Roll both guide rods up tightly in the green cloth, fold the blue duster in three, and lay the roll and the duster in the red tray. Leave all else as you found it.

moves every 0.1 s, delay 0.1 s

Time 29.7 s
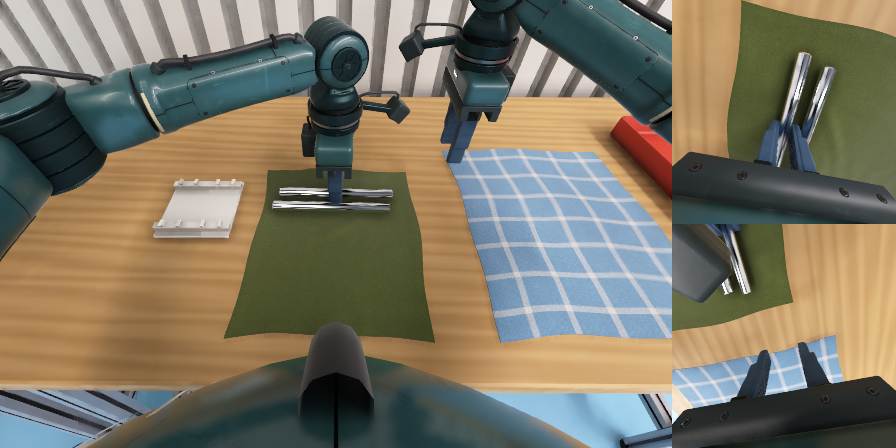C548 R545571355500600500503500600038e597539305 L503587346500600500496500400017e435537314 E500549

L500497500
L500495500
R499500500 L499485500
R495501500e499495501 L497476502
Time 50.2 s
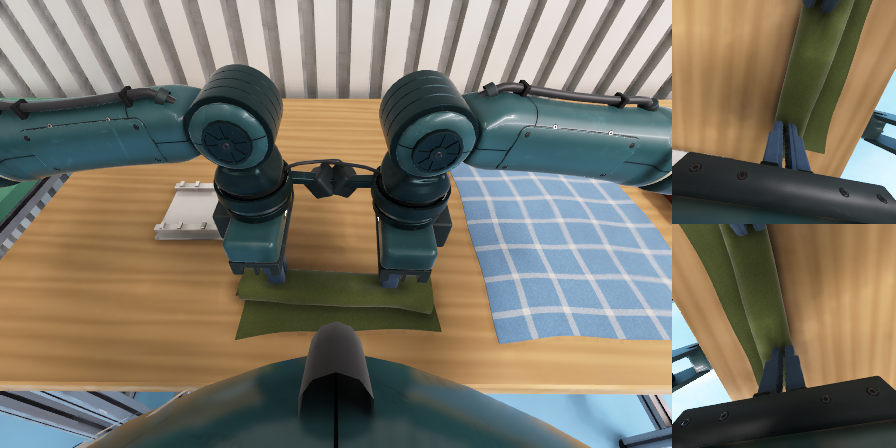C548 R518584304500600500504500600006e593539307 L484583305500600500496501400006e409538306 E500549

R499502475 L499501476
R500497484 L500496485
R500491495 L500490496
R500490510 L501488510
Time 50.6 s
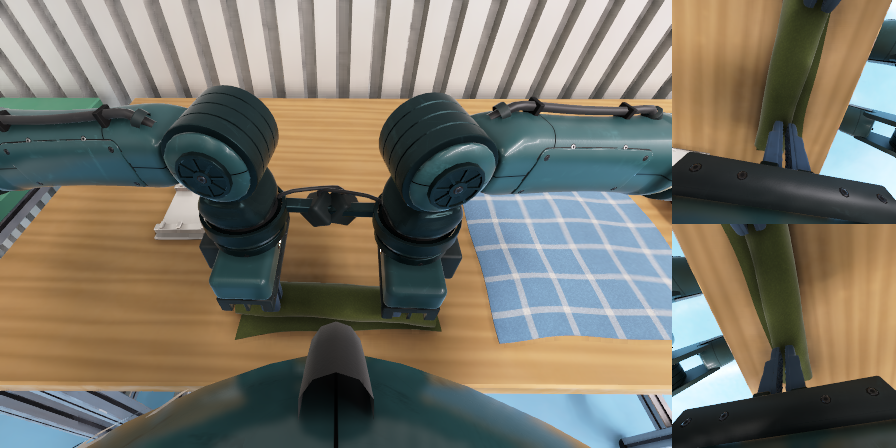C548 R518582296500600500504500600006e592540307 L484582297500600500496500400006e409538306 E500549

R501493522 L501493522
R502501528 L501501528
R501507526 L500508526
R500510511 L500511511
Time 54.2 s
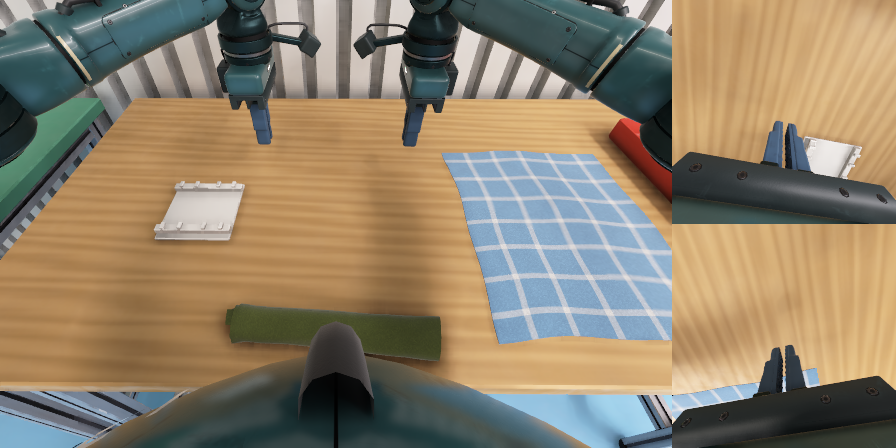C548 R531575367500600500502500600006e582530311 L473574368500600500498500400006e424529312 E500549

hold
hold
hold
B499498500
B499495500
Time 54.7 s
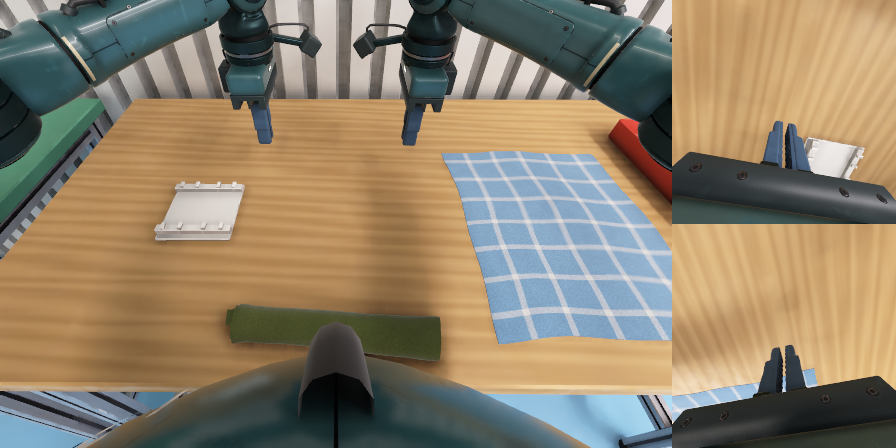C548 R531575367500600500502500600006e582530311 L474574369500600500498500400006e425529312 E500549

B498491500
B497487500
L500500500 B496483500
B496480499
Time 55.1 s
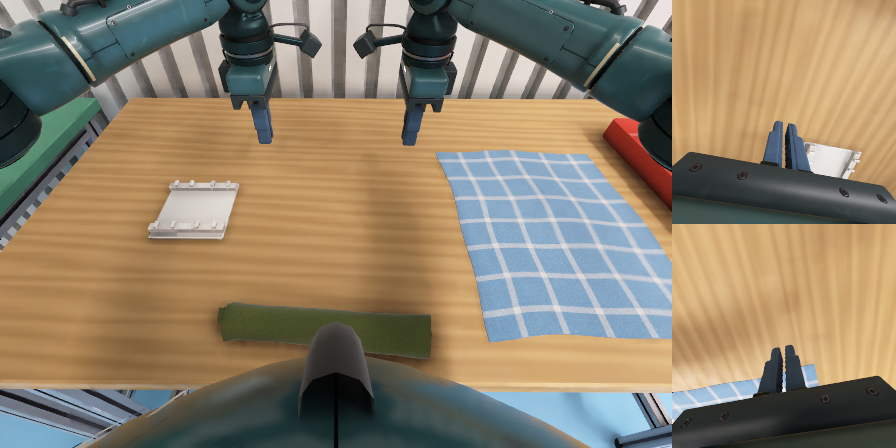C548 R532575367500600500502500600006e582530311 L474574369500600500498500400006e425529312 E500549

B495477499
B495474500
B494471500
B493468499
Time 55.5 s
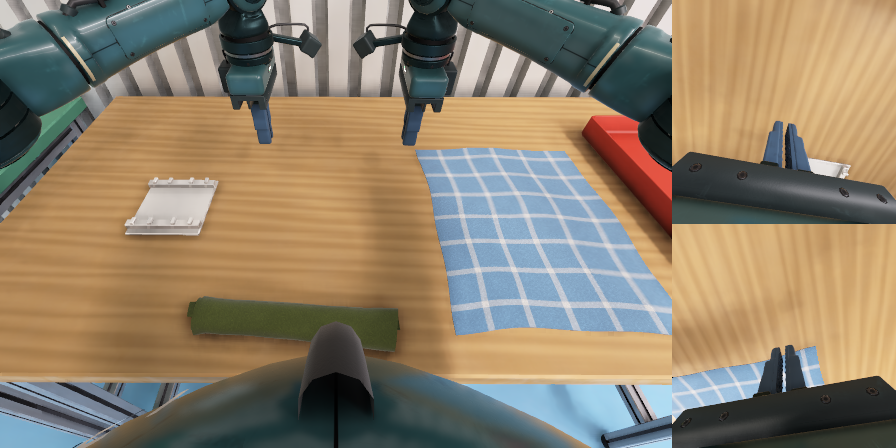C548 R532575367500600500502500600006e582530311 L474574369500600500498500400006e425529312 E500549

B493466499
B493465500
B492464500
B491462499
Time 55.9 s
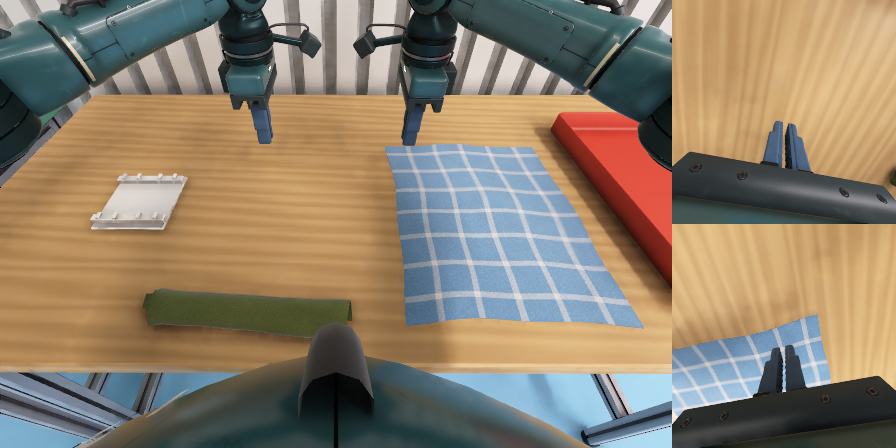C548 R531575367500600500502500600006e582530311 L474574369500600500498500400006e425529312 E500549

B491461499
B492460499
B492461500
B492461500
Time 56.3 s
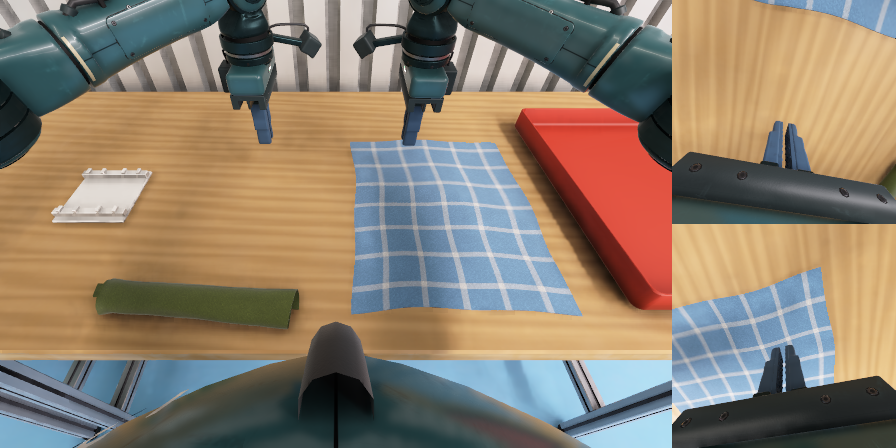C548 R531575367500600500502500600006e582530311 L474574369500600500498500400006e425529312 E500549

B492462499
B492463499
B492465499
B493467500
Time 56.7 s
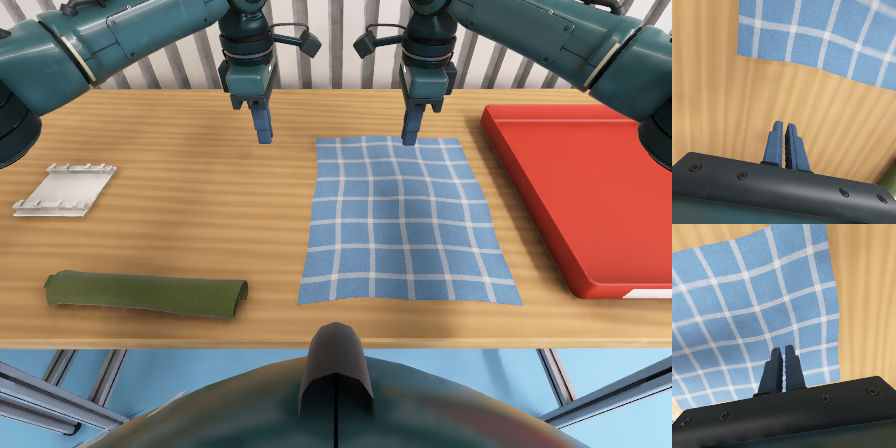C548 R531575367500600500502500600006e582530311 L474574369500600500498500400006e425529312 E500549

B493469500
B494471500
B494473499
B495476499
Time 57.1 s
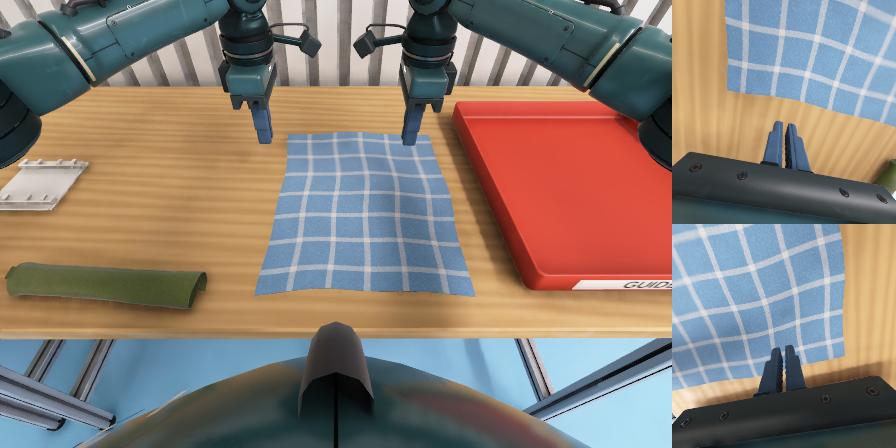C548 R531575367500600500502500600006e582530311 L473574369500600500498500400006e425529312 E500549

B496479500
B497483500
B497487500
B497491500
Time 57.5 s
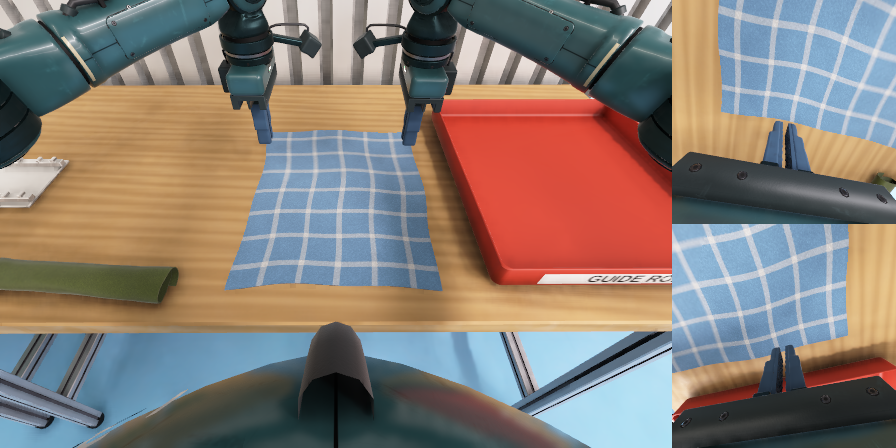C548 R531575367500600500502500600006e582530311 L473574369500600500498500400006e425529312 E500549

B498495500
hold
hold
R499502500500500500534 L500502500500500500534
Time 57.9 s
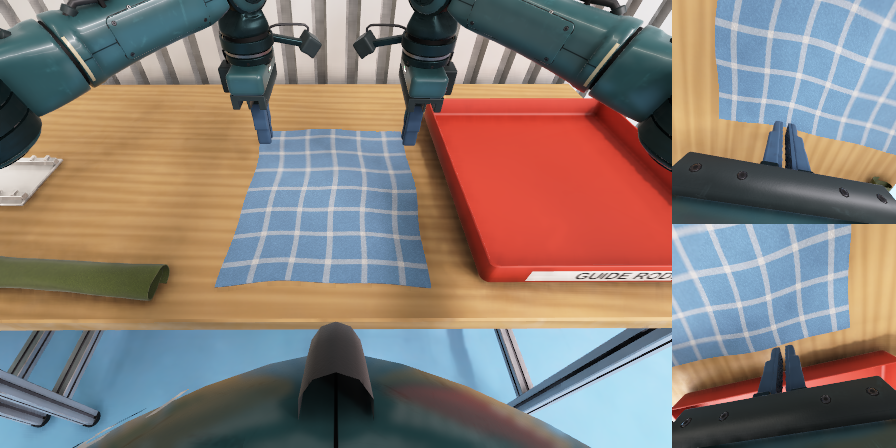C548 R531575367500600500502500600006e582530311 L473574369500600500498500400006e425529312 E500549

R497513501 L499513501
R494524502 L498524502
R493528503 L498527503
R494524502 L498524502
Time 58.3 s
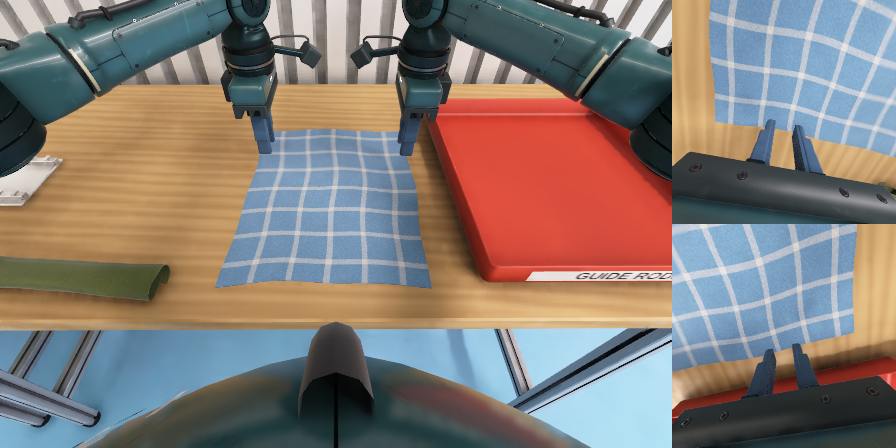C548 R530580368500600500502500600028e581533312 L473580369500600500498500400029e424531312 E500549

R496519501 L500519501
R499514501 L500515500
R500508500 L500508500
hold
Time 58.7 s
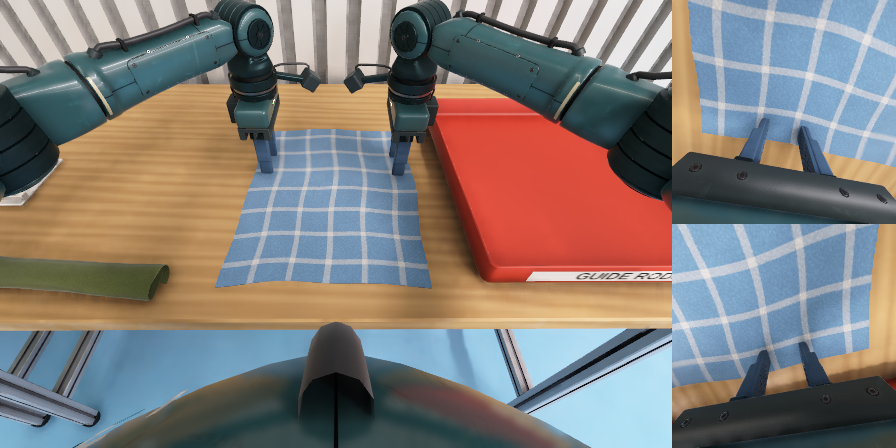C548 R528589368500600500502500600040e579537312 L473588370500600500498500400040e425536312 E500549

hold
R500503501500500500490 L500503500500500500490
R500503501500500500490 L500503501500500500490
R501503502500500500490 L500503501499500500490
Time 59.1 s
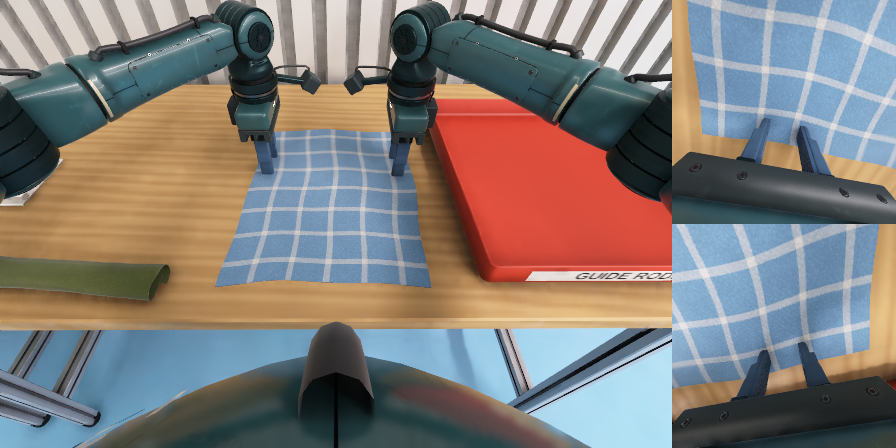C548 R528589368500600500502500600034e579537312 L473588370500600501498501400033e424536312 E500549

R501503502500500500490 L500503502499500500490
R500503502500500500490 L500503502500500500490
R500503501500500500490 L499503501500500500490
R500503502500500500491 L499503501500500500491
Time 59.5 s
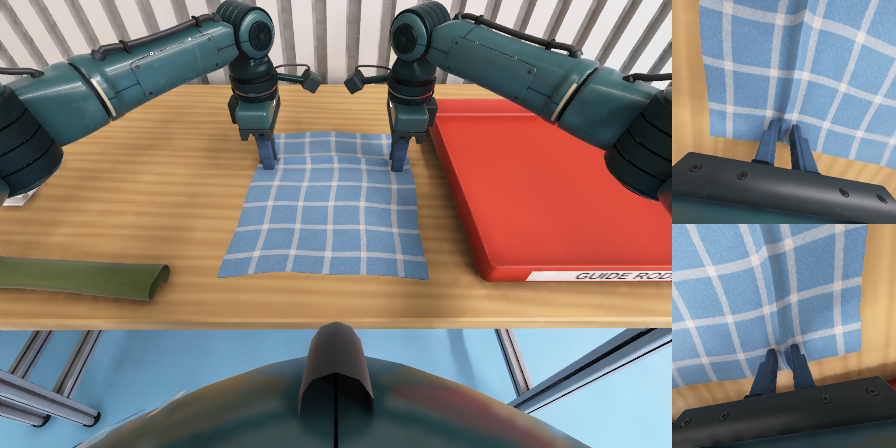C548 R528589369500600501502499600014e579537312 L473588370500600501498501400013e425536312 E500549

R501502502500500500495 L499503501499500500495
R501500501499500500495 L499500501
R501497500 L500497500
R501493500 L500493500
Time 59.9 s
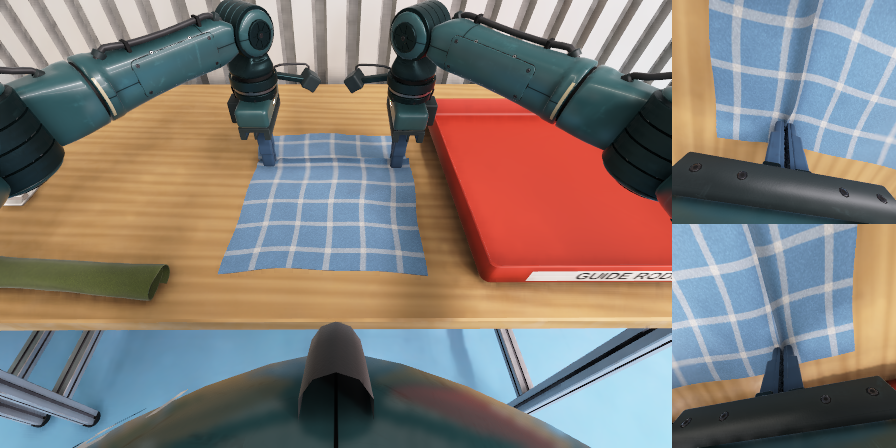C548 R528589369499600500502500600002e578537312 L473588371500600500498500400003e425536312 E500549

R501490500 L500490500
R500493500
L499498500
hold
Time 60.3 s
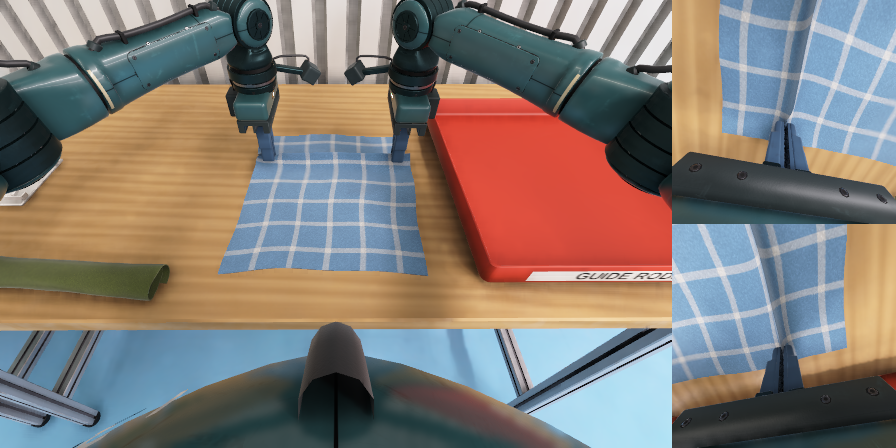C548 R528586369499600500502500600002e578536312 L473585371500600500498500400003e426535312 E500549

hold
L500500500
R501494497 L500494498
R501483493 L499483493
R501473488501500499500 L499473488501500500500
R500470483502500499500e514484497 L498470484502500500500e486484496
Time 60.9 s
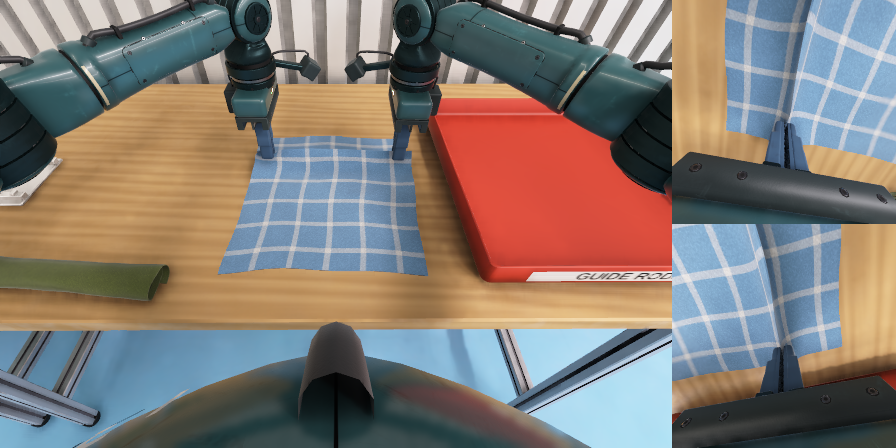C548 R529583368500600500502500600002e579534312 L473582369500600500498500400003e424533312 E500549

R500471479503500500500 L498471480502500500500e481484493
R500473474504501500500 L499472474504500500500
R500476468506501500500 L499476469506500500500
R500481465508500500500 L498482465508500501500
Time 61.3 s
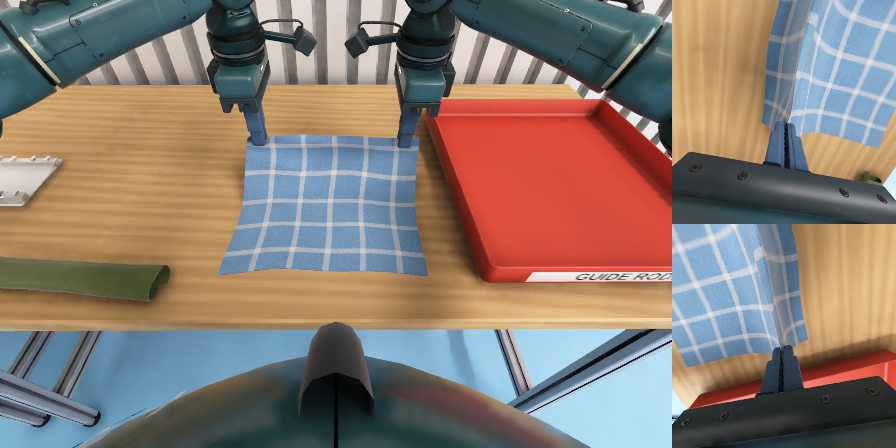C548 R528571359500600505503495600002e586529310 L473570361500600505497505400003e416528309 E500549

R499488462509500499500 L498488463509500500500
R499495461509500499500 L499494462509500500500
R499501462509500499500 L498501462510500500500
R500508464509500500500e515501491 L499507464510500500500
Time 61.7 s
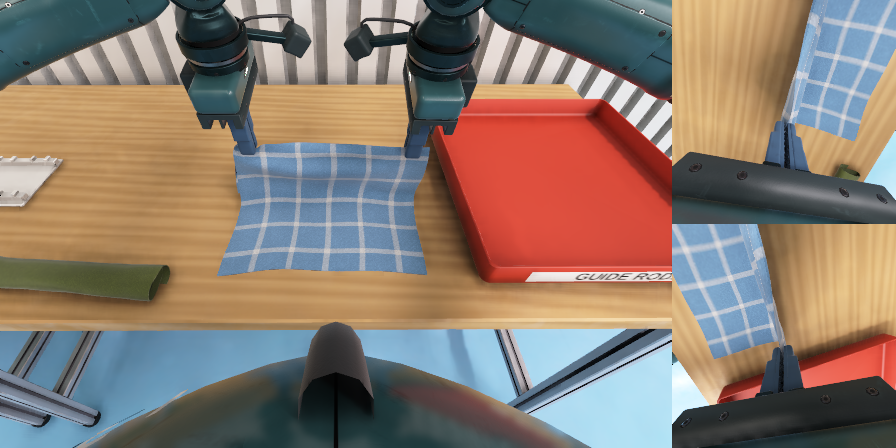C548 R528565344500598518502482598002e596527305 L472564345501598518497518402003e405526304 E500549

R499514465509501500500e513503492 L499514466509500500500e484503489
R499519468509501500500 L499519469508500501500
R499522472508500499500 L499521473508500501500
R499523475506500499500 L499523476507500500500
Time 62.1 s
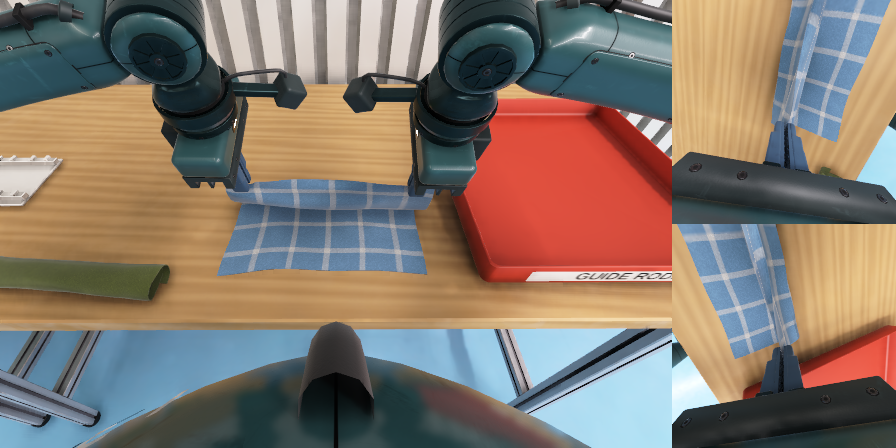C548 R528569329501595532503468595002e602529302 L472569331501595532497532405003e398528299 E500549

R500522480505500500500 L499523480505500500500
R500521485505500500500 L499521485504500500500
R500521488504500500500 L499521488504500500500
R499520490503500499500 L499521491503500500500
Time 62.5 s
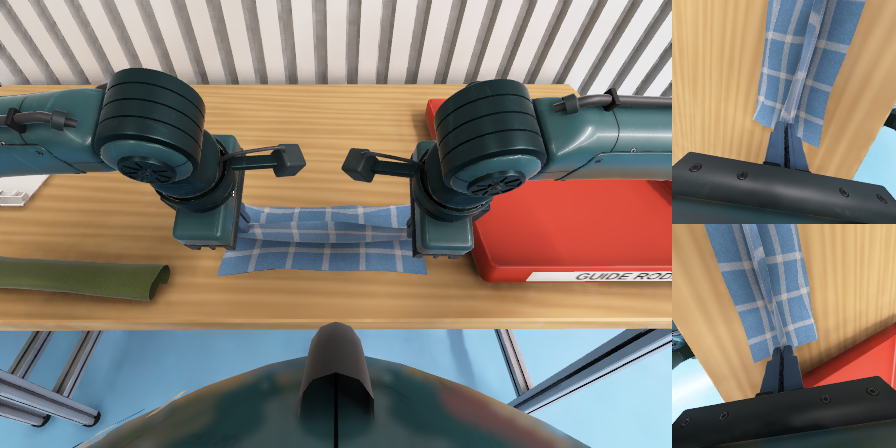C548 R528579320501591541503459591002e602534302 L471578322501591541497541409003e395533297 E500549

R500517493502500499500 L499517493502500501500
hold
L500502499
L500500500500500500500
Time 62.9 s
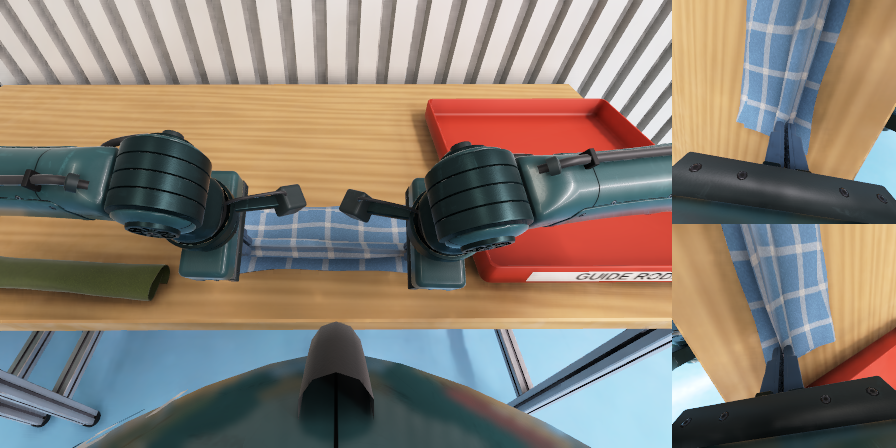C548 R527585317501590544503456590002e602538302 L471584319501590544497544410003e395536296 E500549

hold
hold
R500501499500500500513 L500500499500500500513
hold
R500500497 L500500497
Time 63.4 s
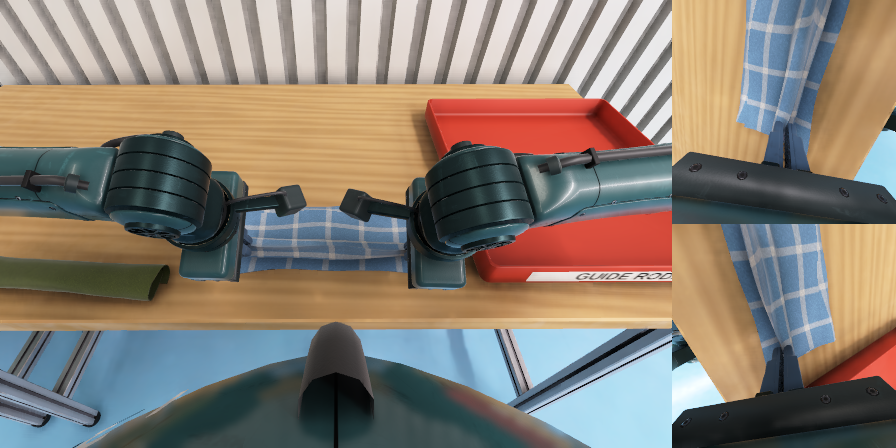C548 R527585317501590544503456590003e602538302 L471584319501590544497544410009e395536296 E500549

R500499495 L500499495
R499497493497500500500 L500498493497500500500
R499496492494500500500 L500496492494500500500
R500491495489500500500 L500491495489500500500
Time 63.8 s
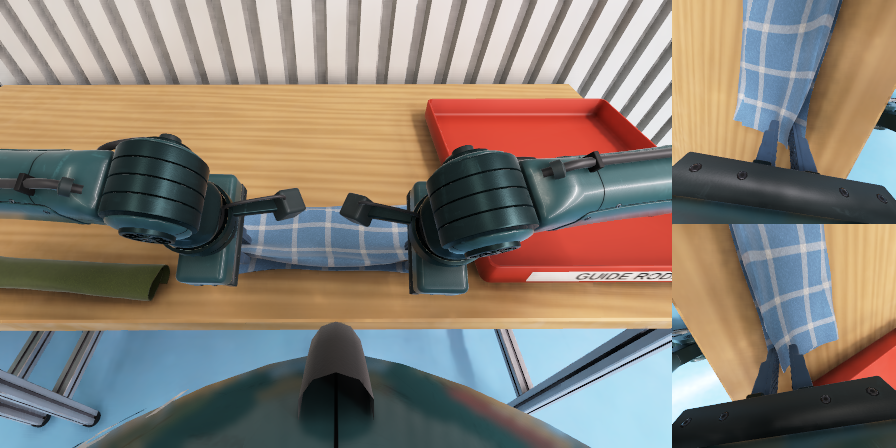C548 R527585315501591542503458590015e602537302 L471584317501591542497542409016e395536296 E500549

R501486499485500500500 L500485499485500500500
R500479505483500501500 L501478505483500500500
R500474509482500501500 L501474509482500500500
R500475513482500501500 L501475513482500500500
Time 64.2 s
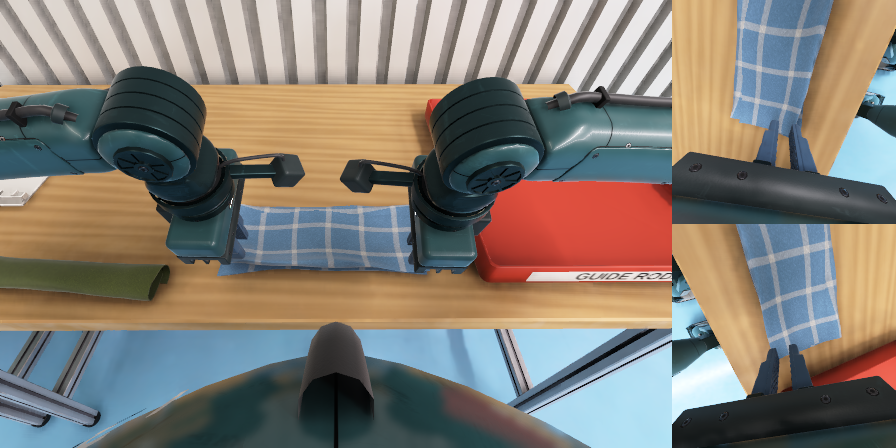C548 R527579315501597524503476597015e602534302 L471578316500597524497524403016e396532297 E500549

R500480515484500501500 L501480514484500500500e512489508
R501487512490500501500 L501487512489500500500
R500493508496500500500 L500493508495500500500
R500497504 L499497504
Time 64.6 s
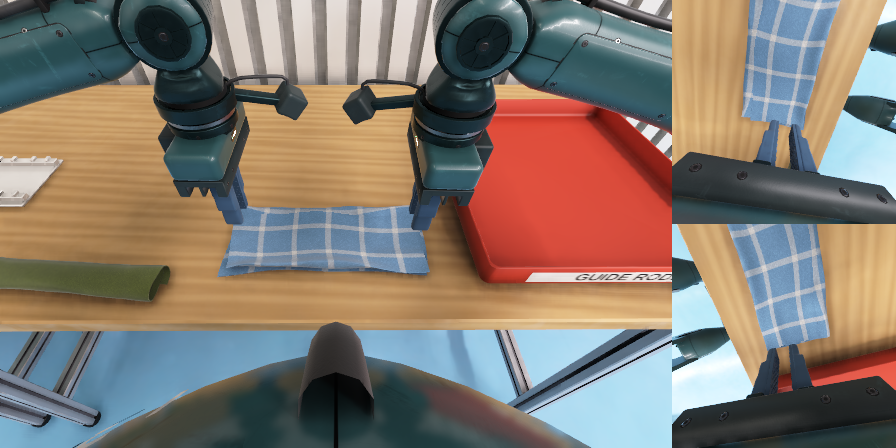C548 R527571320500600501503499600015e600531303 L471570322500600501497501400016e400529300 E500549

R500499502500500500500 L500499501
hold
hold
hold
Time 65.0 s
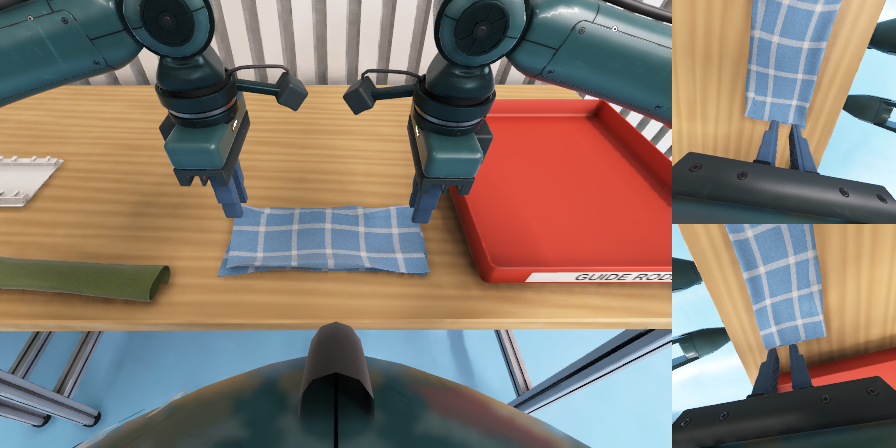C548 R528570321500600500503500600015e599531304 L471569323500600500497500400016e401528301 E500549

B501497500
B502492500
B504487500
B506482500
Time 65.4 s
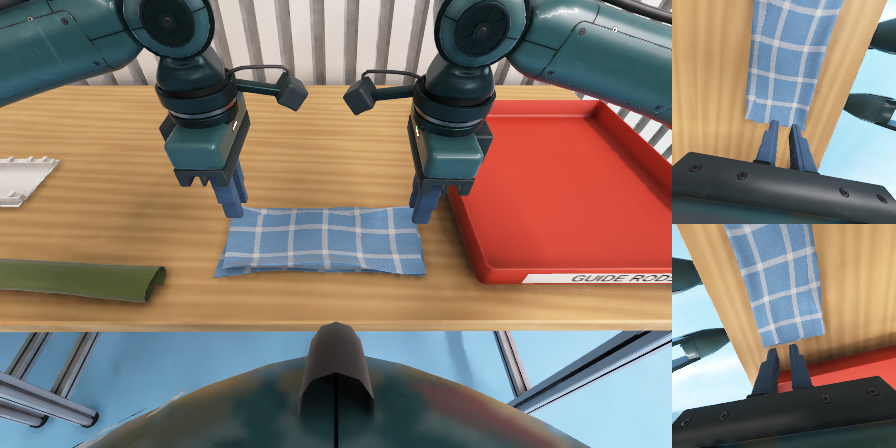C548 R528570321500600500503500600015e599531303 L471569323500600500497500400016e400528301 E500549

B507478500
B508474500
L500500500 B510470500
B511467500
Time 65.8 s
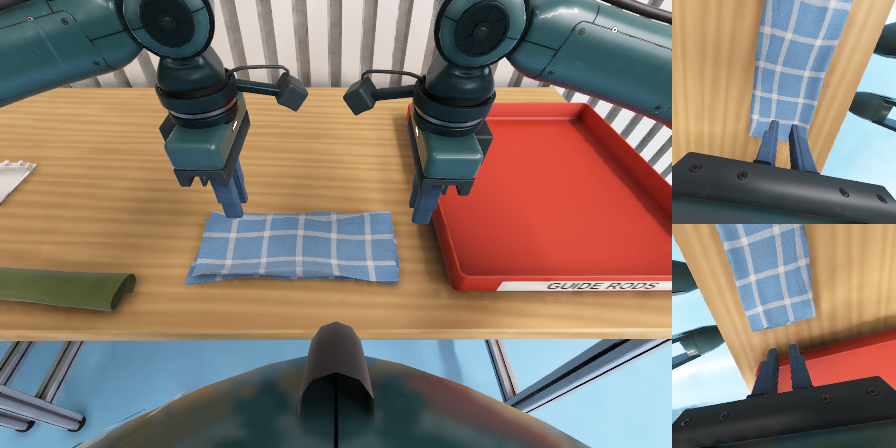C548 R528570321500600501503499600015e598531303 L471569323500600500497500400016e399528300 E500549

B511465500
B511463500
B512463500
B512463500
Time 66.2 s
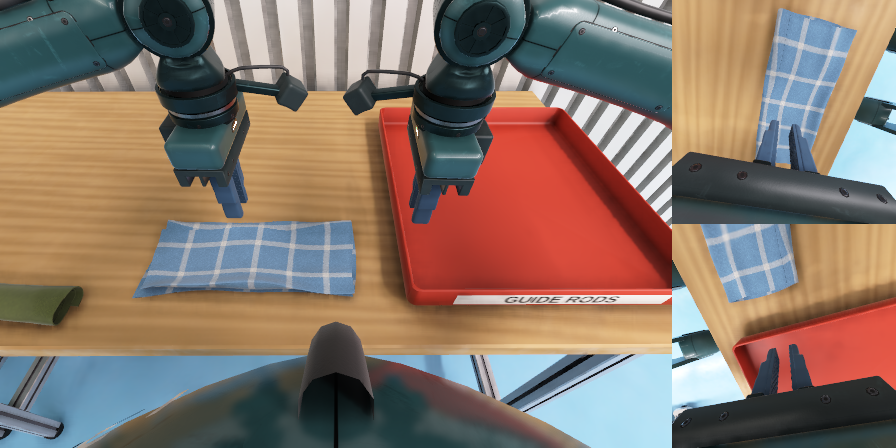C548 R528570321500600501503499600015e597531303 L471569323500600500497500400016e399528300 E500549

B512464500
B511466500
B510469500
B509472500
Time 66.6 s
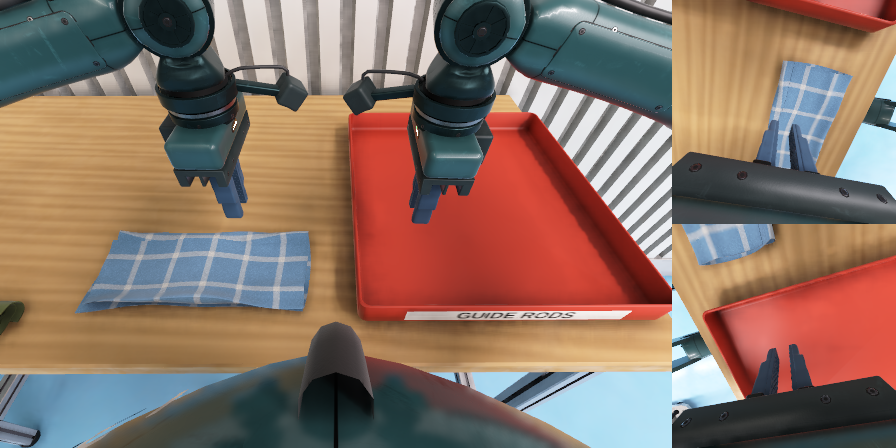C548 R527570321500600500503500600015e598531303 L471569323500600500497500400016e399528300 E500549

B508475500
B507479500
B505484500
B503489500
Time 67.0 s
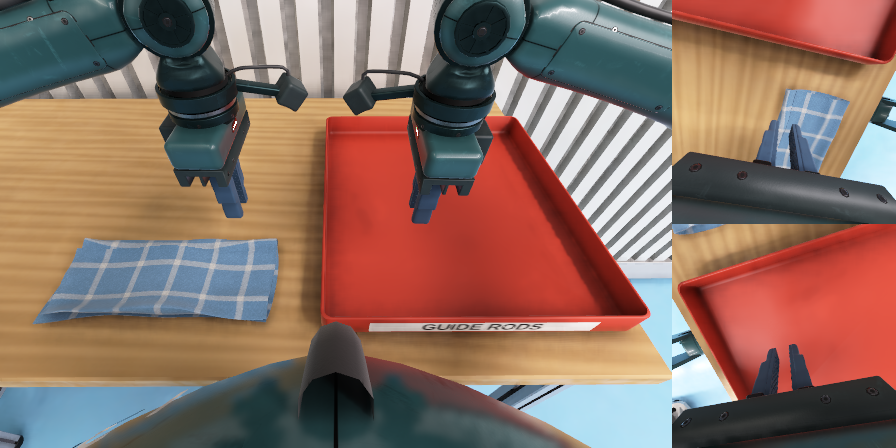C548 R528570321500600500503500600015e598531303 L471569323500600500497500400016e400528300 E500549

hold
hold
hold
hold
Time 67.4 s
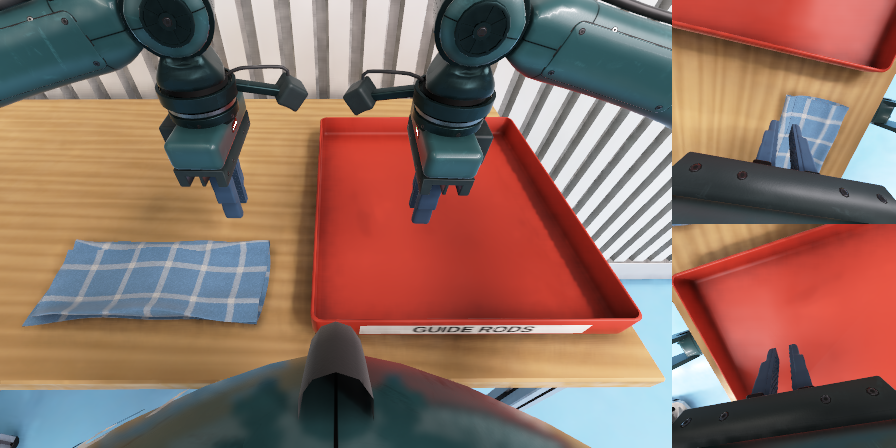C548 R528570321500600500503500600015e600531304 L471569323500600500497500400016e401528301 E500549

hold
L484500494500500500540
L466499489500499500540
L455499485500499500540
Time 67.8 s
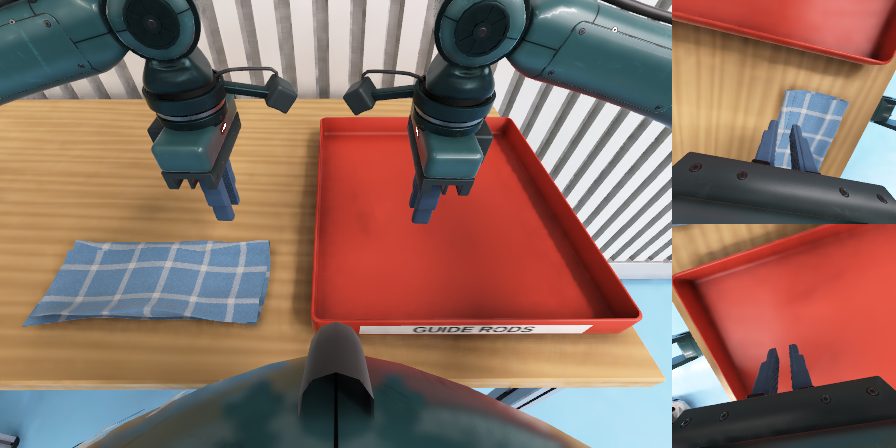C548 R527570321500600500503500600015e599531303 L467569321500600500497500400022e398529299 E500549

L452500484500499500540
L450500484500499500534
L449500484
L449501484
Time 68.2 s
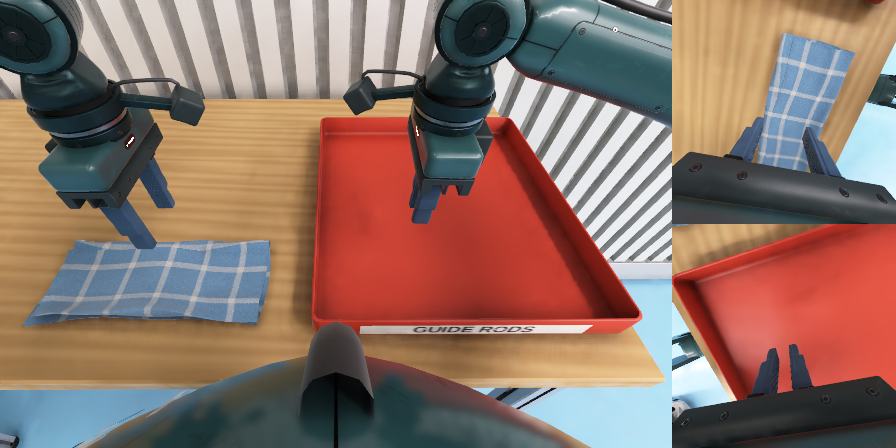C548 R528570321500600500503500600015e600531304 L446569315500600501499501400058e382530283 E500549

L449501484
L449501485
L449502485e485505449
L448503486500501500500
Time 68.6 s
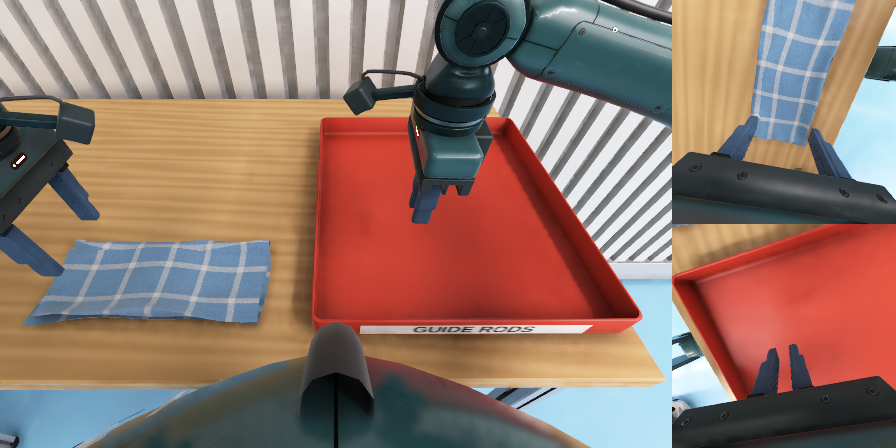C548 R528570321500600500503500600015e600531304 L424569308500600500499500400070e371531261 E500549

L449503486
L449502487500501501500
L449503487500502501500
L448504487
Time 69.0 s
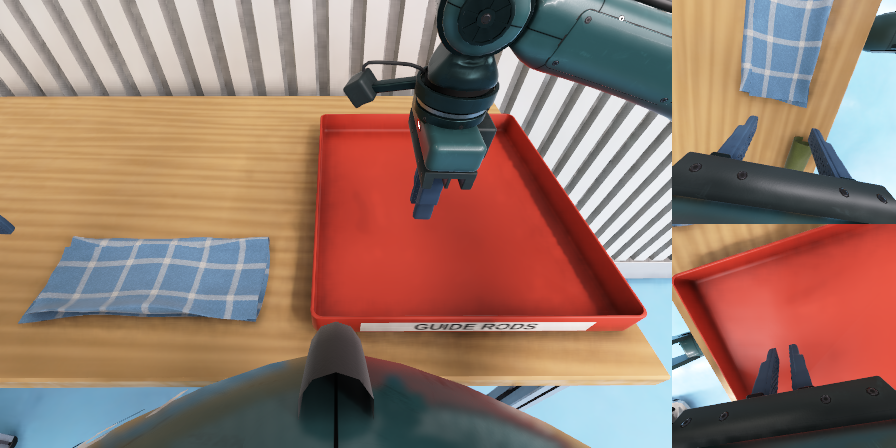C548 R528568321500600501503499600015e599530304 L402569303500600500497500400070e367530240 E500549

L449504486500501501500e502500468
L449503486500501501500e503502472
L449503487500502500500e503503477
L449503487
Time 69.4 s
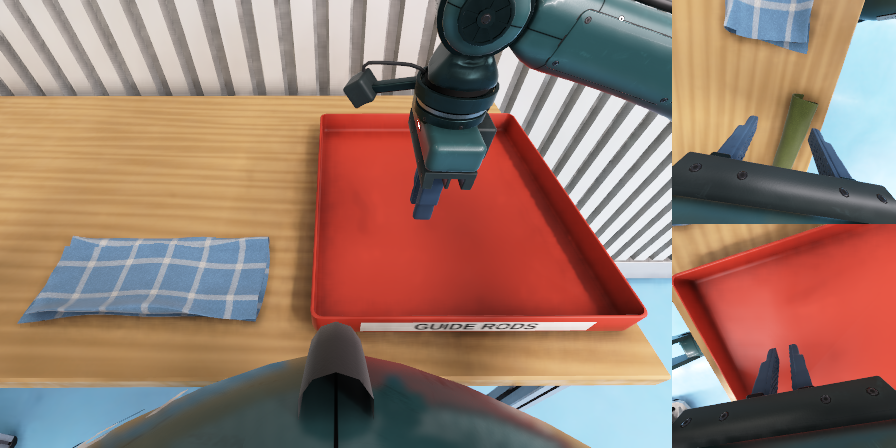C548 R528568321500600500503500600015e599530304 L380570297500600500495500400070e368530225 E500549

L452503487500501501500
L462502490500501501500
L473502493
L486501497
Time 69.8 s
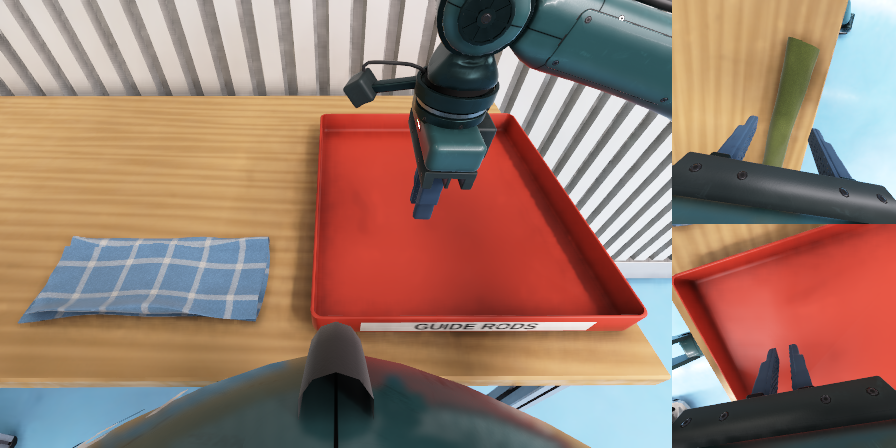C548 R528568321500600501503499600015e599530304 L362571292500600500493500400070e369530219 E500549

hold
hold
hold
L497513501500500500505
